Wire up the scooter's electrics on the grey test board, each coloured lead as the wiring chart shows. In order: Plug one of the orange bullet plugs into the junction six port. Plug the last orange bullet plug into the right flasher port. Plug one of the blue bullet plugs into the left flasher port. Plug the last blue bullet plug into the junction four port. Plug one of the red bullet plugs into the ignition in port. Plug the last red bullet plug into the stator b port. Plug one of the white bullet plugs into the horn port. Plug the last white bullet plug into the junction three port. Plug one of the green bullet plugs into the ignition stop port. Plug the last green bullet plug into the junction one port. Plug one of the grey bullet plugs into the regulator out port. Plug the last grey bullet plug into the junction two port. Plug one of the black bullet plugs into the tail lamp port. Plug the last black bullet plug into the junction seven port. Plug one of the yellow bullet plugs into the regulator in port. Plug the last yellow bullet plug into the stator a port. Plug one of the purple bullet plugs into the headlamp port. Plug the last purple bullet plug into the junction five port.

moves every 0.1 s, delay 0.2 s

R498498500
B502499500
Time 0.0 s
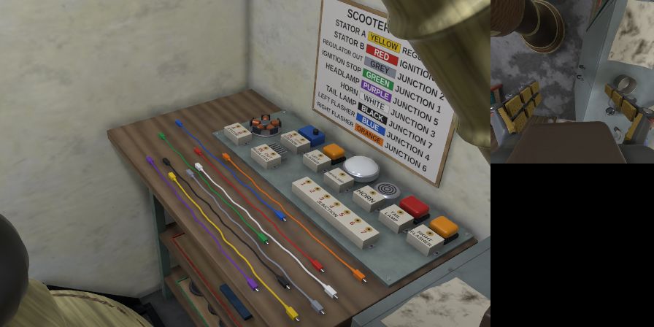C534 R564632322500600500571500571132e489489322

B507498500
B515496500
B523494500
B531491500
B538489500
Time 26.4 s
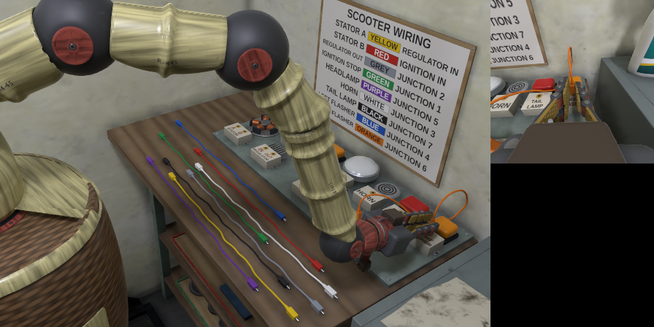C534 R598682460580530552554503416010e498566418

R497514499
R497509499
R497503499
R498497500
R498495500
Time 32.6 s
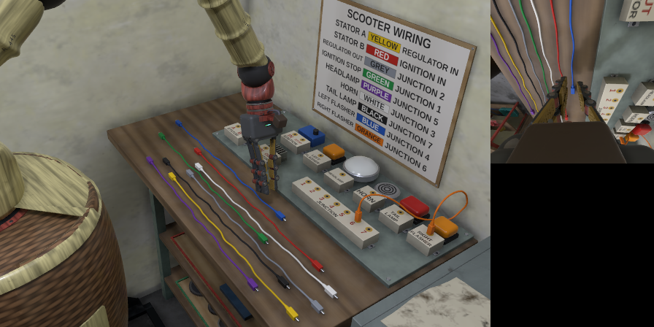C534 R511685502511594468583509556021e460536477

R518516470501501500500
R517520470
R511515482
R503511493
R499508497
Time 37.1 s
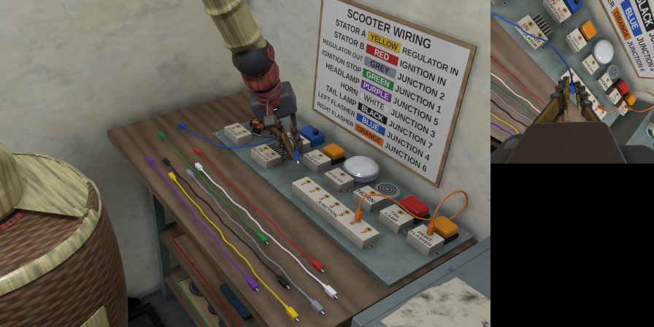C534 R528660508538590524593465485010e453513453

R510488517517510499500
R510488518518509498500
R510490518518509498500
R510492519518509498500
R510495520517509497500
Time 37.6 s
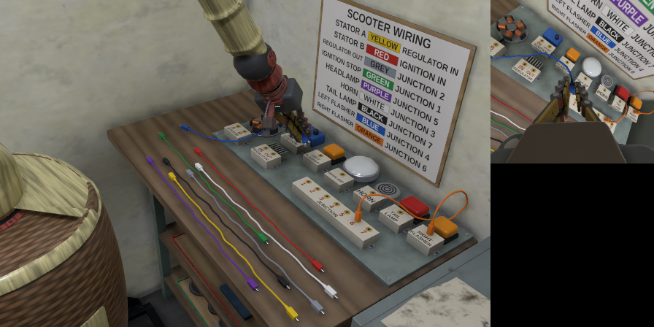C534 R533654517545578543587472459010e452516450

R511498520517510497500
R510501521517510496500
R510504521517510496500
R509508520517510495500
R509511518516511494500
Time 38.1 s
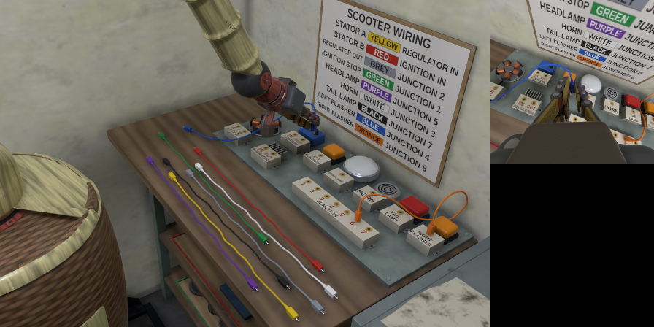C534 R540654528557561555577484438010e453526453

R507518516515512493500
R506522515515512493500
R505527513515512493500
R504529510514512493500
R502528506509509495500
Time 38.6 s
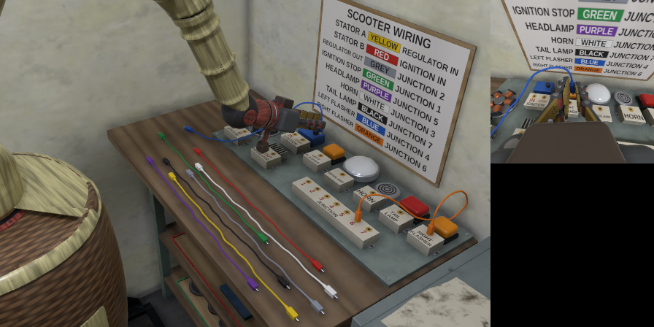C534 R545664537574539555561496421010e455547463

R501523503505504497500
R500512501502501499500
hold
hold
hold
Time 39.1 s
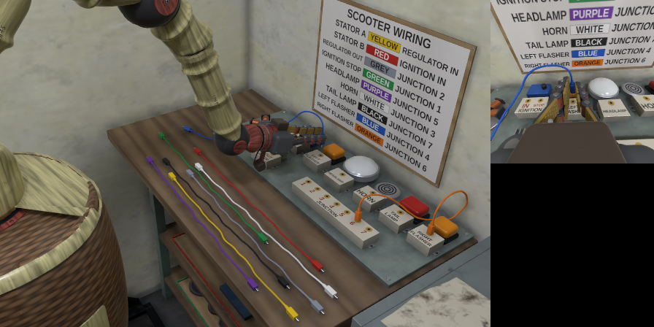C534 R546674539580530551554501416010e455561468

hold
hold
R500508500501500501500
R500516500503500501500
R499517499
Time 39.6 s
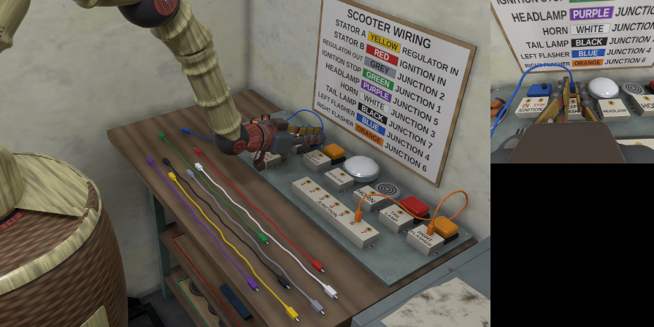C534 R546675539580530552554501416010e455562468

R499511498
R499505499
R499505498
R499507498
R498510498
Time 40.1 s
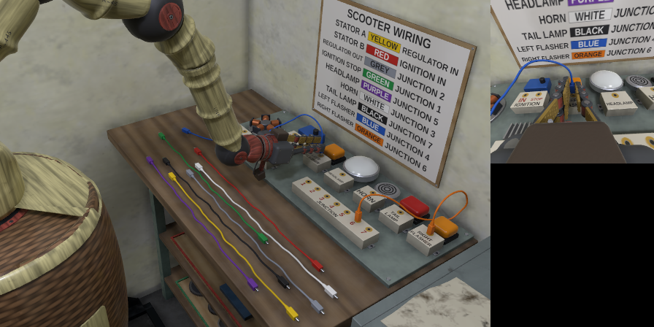C534 R546681539580529552554503416010e456568469

R498512498
R497515497
R497514497
R498510498e499507499
R498503498e498500497
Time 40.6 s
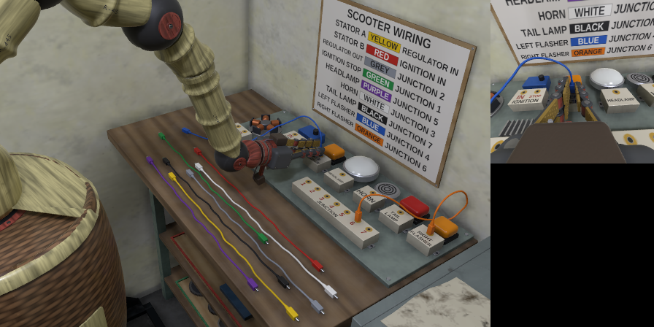C534 R546684539581527552554503416011e457572469

R499497499
R499496499
hold
hold
hold
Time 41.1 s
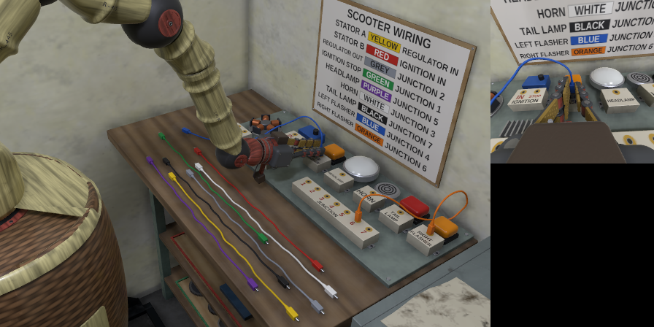C534 R546684539580530552554503416010e456570468

R499499498
R499501498500500500510
hold
hold
hold
hold
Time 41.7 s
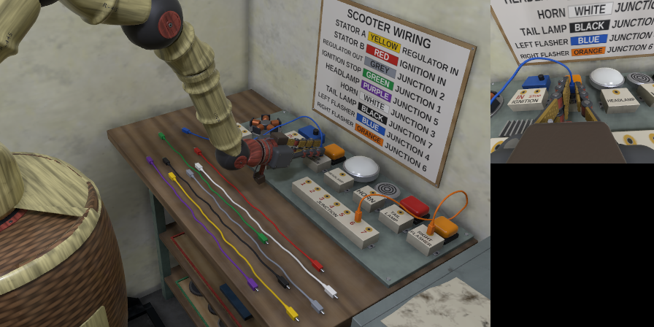C534 R546684539580529552554503416010e456571468

R498501499
R496499498
R488489494498499503500
R479477490498500506500
R478469491501503511500
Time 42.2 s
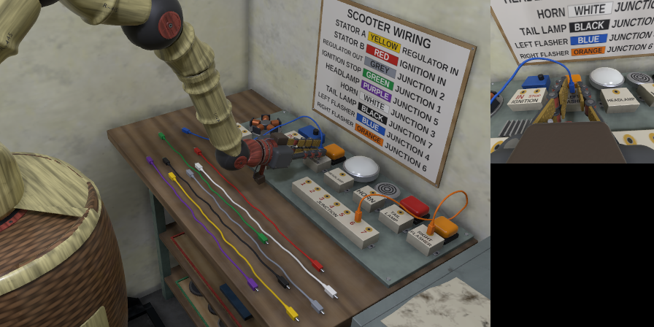C534 R545684539580530552554503416021e455568468

R482472495504506515500
R485473499506507517500
R485474501507508518500
R484473502507509518500
R482473503507509517500
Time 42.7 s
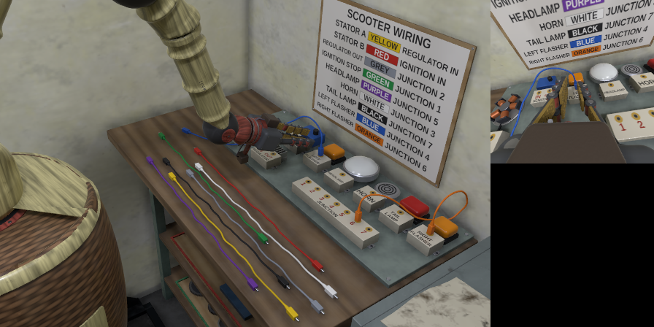C534 R535671536575545549545519413021e449545466

R479474504508508517500
R477475505508508517500
R476478507508508517500
R476480508507508518500
R474484509507508518500
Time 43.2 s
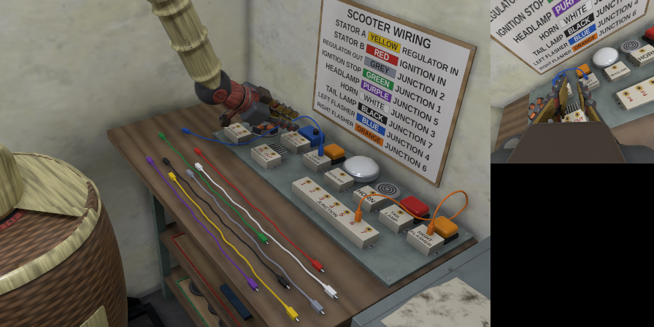C534 R524659538566560545523541412021e441528463

R473485512507508518500
R471490512507507518500
R471491514507507518500
R470496515506507518500
R469499516505507519500
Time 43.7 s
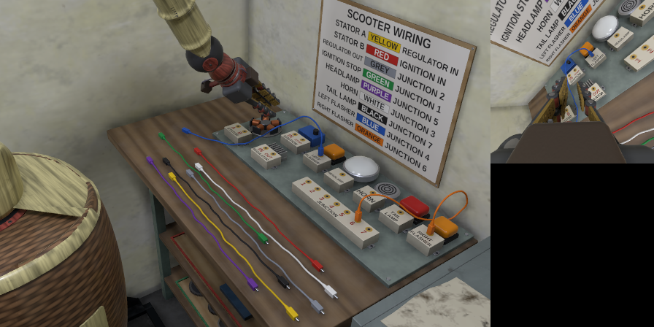C534 R510653544551573546496555417021e435519461

R469503516504507519500
R468506517503508519500
R467510518503508519500
R468512519502508519500
R468515519501508519500
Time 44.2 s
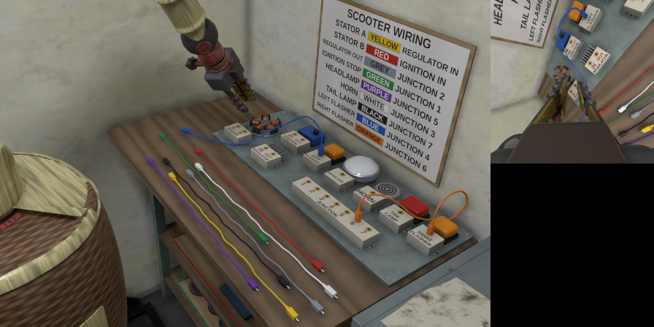C534 R494655553531583545466554423021e434517467

R468517519500508518500
R468521520499508518500
R468522521498509518500
R469525520497509518500
R469527519496510517500
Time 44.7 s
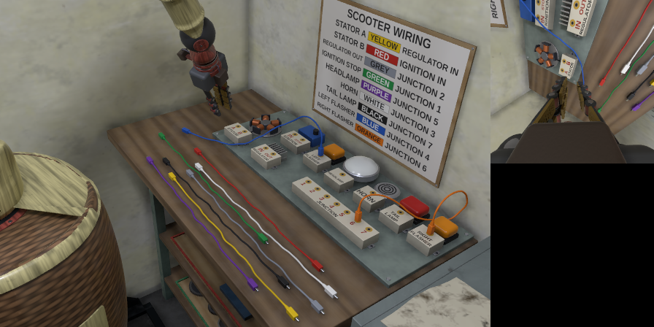C534 R477665564510590542440539430021e437521481

R470528519495510516500
R473529518494510515500
R478524515495507511500
R484518510497504506500
R492508505
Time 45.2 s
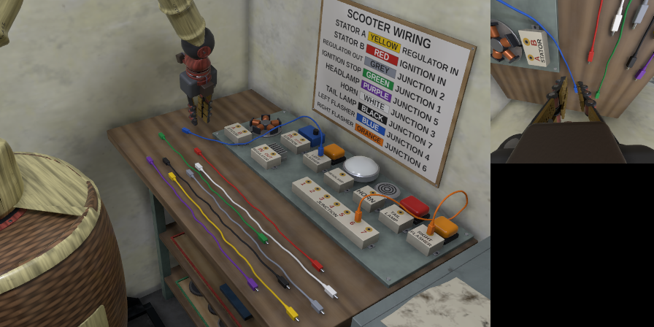C534 R461680574490594533421512440021e437535493

hold
R500497499501500501500
hold
hold
R497505507500493500500
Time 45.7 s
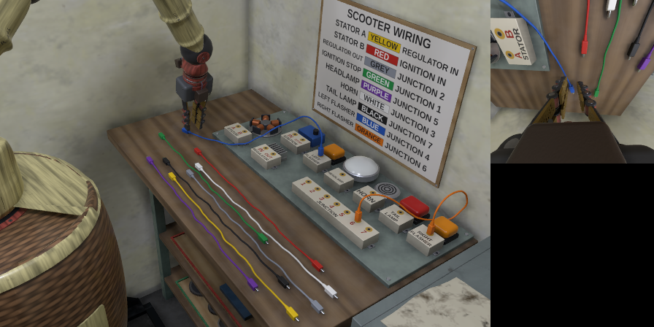C534 R458684577487594531419508442021e437538494

R494510515500486499500
R493513519500483499500
R494511518501485500500
R494512513501490500500
R494512508
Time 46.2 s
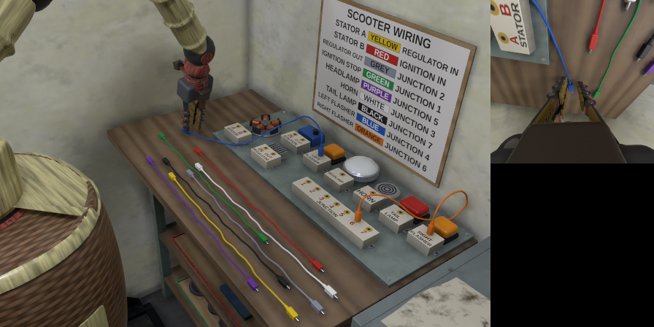C534 R456688583482594528431508428021e437548499

R495511503
R498508501
R500503500
R500501499500500500479
hold
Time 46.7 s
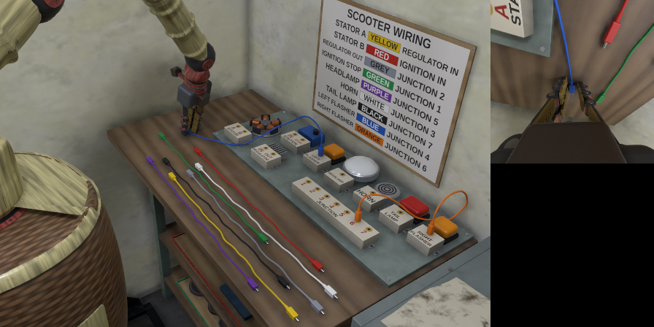C534 R454694587481594528436509424020e437554501

hold
hold
R499501497500500501500
hold
hold
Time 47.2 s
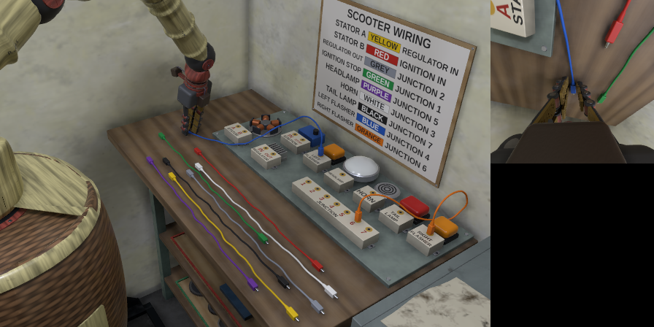C534 R454694587481594528436509424013e437554501

hold
hold
hold
R499490493501499499500
R501479489503497497500
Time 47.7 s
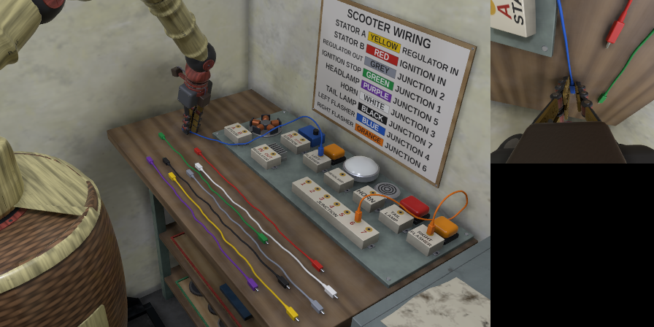C534 R454694587481594528436509424011e437554501

R506470486505493493500
R510470481506489489500
R513473477506488486500
R517475475505488485500
R520478472504488485500
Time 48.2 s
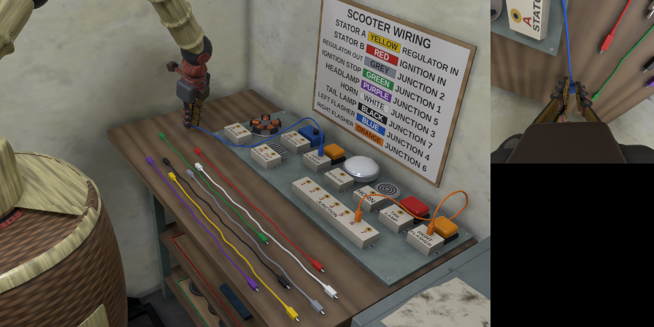C534 R457684581489593534447523419011e435538494

R523480468502489484500
R525481465501490483500
R527481463500490482500
R530483460499491482500
R533484458499491482500
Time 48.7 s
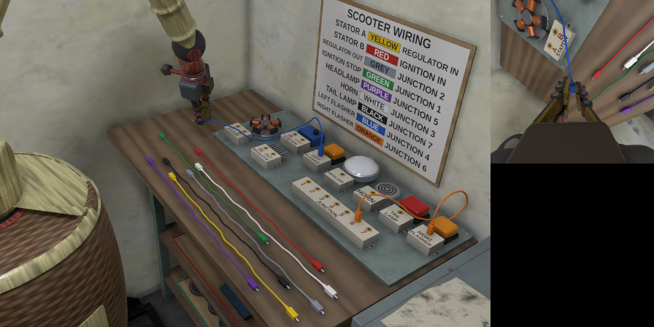C534 R469674566508592539473539412011e434524483

R535486455498492482500
R537487454498493482500
R537490454498494483500
R537492455497495484500
R538493455497495484500
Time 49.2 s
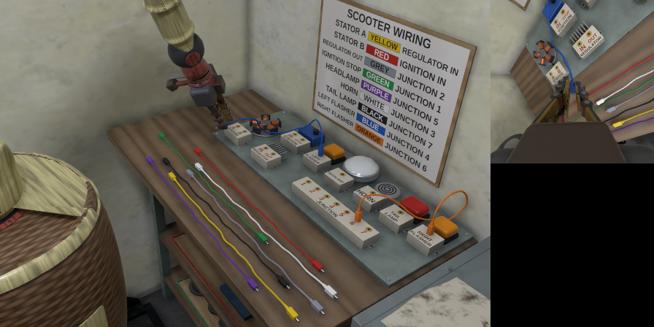C534 R486666545531587540499542409011e435517469

R539493455497496484500
R539495455497496484500
R539495456497496484500
R540497457498497485500
R540498457498497485500
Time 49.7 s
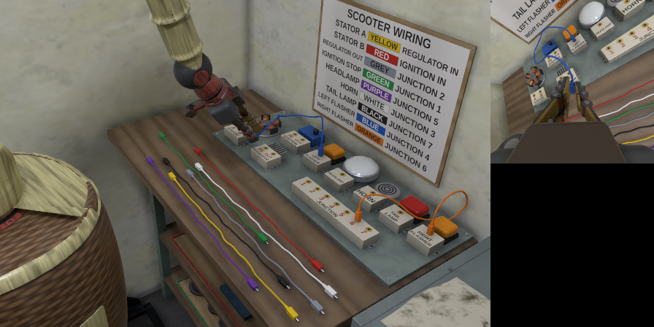C534 R506663522550577539519535408011e443516460

R541500458498497484500
R541502459498496483500
R541504460498496482500
R540507461498495482500
R537508467499494481500
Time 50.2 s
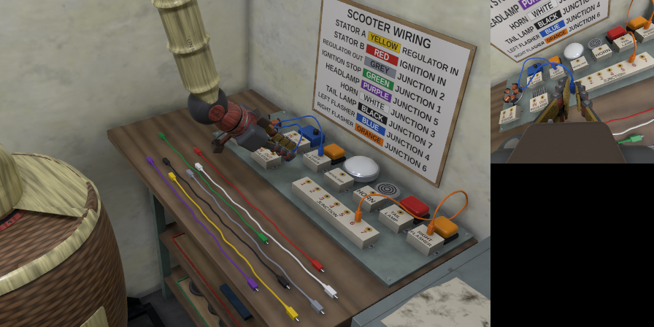C534 R527664501566562541534524409011e455524450

R533511472499493481500
R528513480499493481500
R522514486500493482500
R515513493500494486500
R510511498500496491500
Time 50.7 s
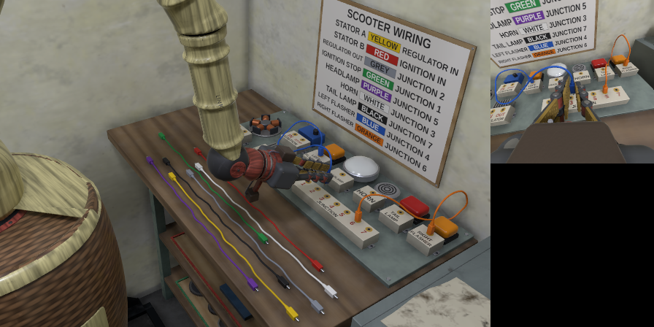C534 R545670487578540548549508413011e469543441

R505506501500499495500
hold
hold
hold
R498508499501499501500
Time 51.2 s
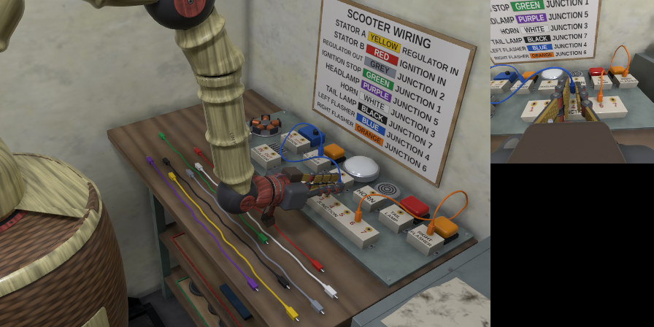C534 R549674486580530551554502416011e472551440

R498516500502499502500
R498517500
R499510500501500500500
R498506500
R498504500
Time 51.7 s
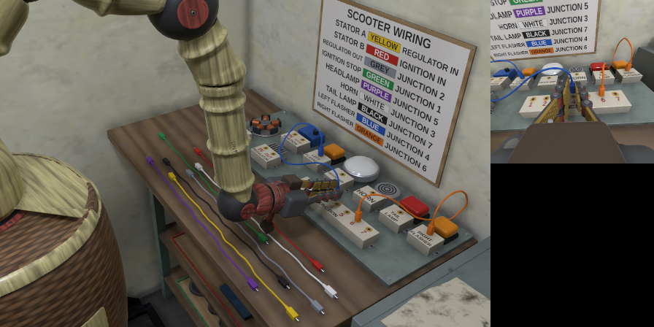C534 R549680486579531553554504416011e474557440

R498504500
R497508499500500501500
R497511498
R496512498
R496511499
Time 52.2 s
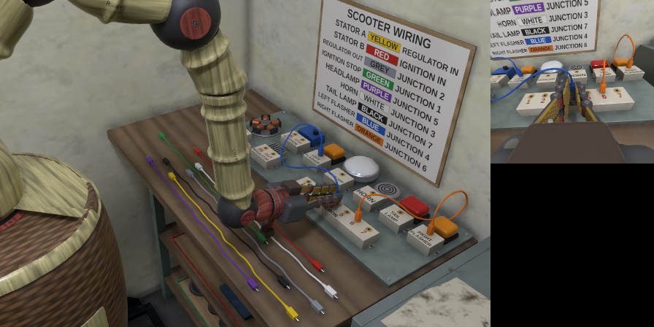C534 R549682486580529553554505416010e474561440

R497510499
R498505500
R498501500
R498500500
R498500500
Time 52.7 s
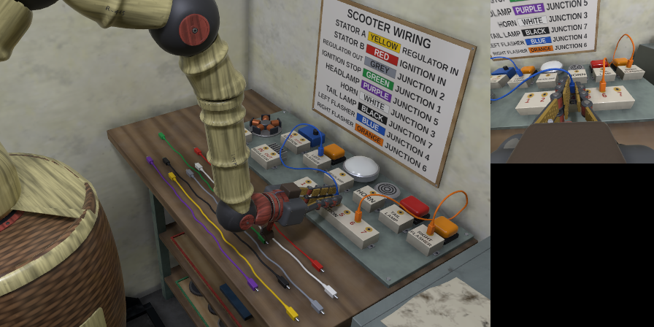C534 R549683486580529553554505416010e474561440

hold
hold
R498501499499500500500
R497504499498500499500
R497509499
R496514498
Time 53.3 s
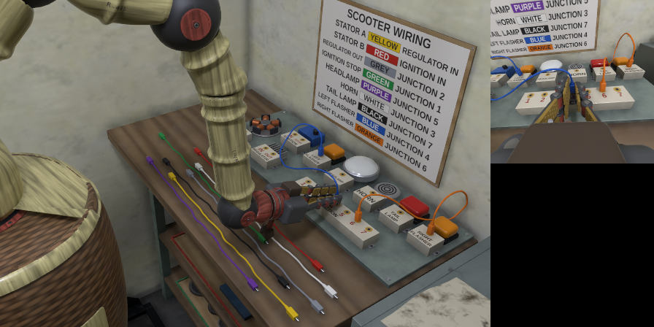C534 R549683486580529553554504416010e474560440

R497515498
R497513499
R498507499
R499499500
R498498499
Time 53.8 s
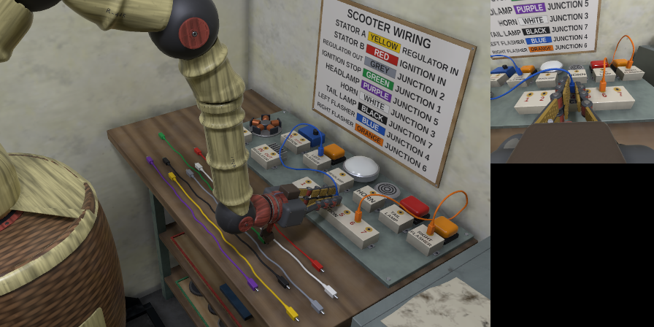C534 R549683486580528553554503416011e474563441

R498498499
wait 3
R498499499500500500510
R498499499500500500506
hold
hold
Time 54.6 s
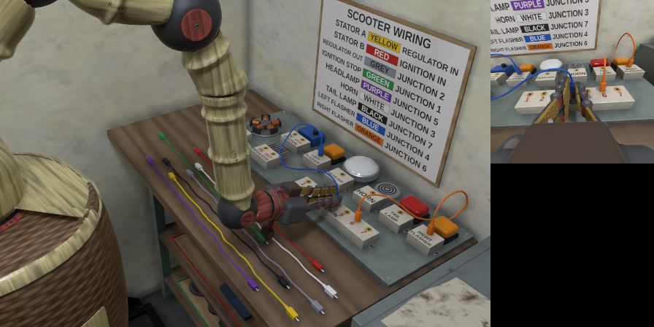C534 R549683486580530553554503416011e474560440

hold
hold
R499497501499500500500
R501495501498500500500
R502493502497500500500
